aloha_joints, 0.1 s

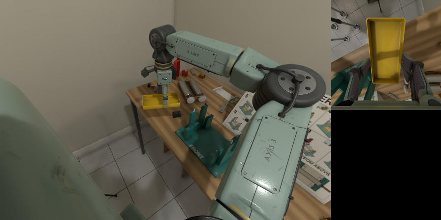R joints 2 111 -86 92 -69 93 -47, 588 382 960, 0 0 -100, 67 74 1, 76. Torso joints 618. Base. Head 41 44. Camera 218 54 1352, 55 47 -69, 65 -76 0
[0.039, 1.944, -1.493, 1.602, -1.199, 1.629, -0.822, 0.63, 0.618, 0.000, 0.000, 0.000, 0.711, 0.760]

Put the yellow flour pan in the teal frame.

[0.088, 1.974, -1.433, 1.613, -1.164, 1.685, -0.671, 0.57, 0.619, 0.000, 0.000, 0.000, 0.711, 0.760]
